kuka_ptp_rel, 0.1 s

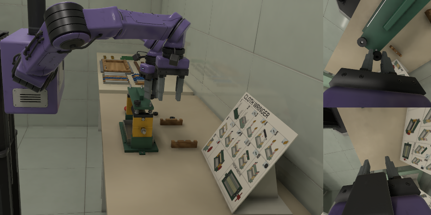R joints 152 51 38 102 -23 -104 -24, 478 -300 302, 0 0 -100, 100 -1 0, 46. L joints 113 6 78 82 -34 -103 44, 466 -61 231, -1 1 -100, 87 50 0, 25. Torso joints 756. Base. Camera 235 -1285 605, 21 92 -32, 98 -19 8

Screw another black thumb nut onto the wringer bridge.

R: PTP_REL {A1 0.01, A2 0.06, A3 -0.02, A4 0.00, A5 -0.02, A6 -0.01, A7 -0.03}
L: PTP_REL {A1 0.00, A2 -0.06, A3 -0.04, A4 -0.09, A5 0.01, A6 0.00, A7 -0.05}
L: GRIP(0.0)
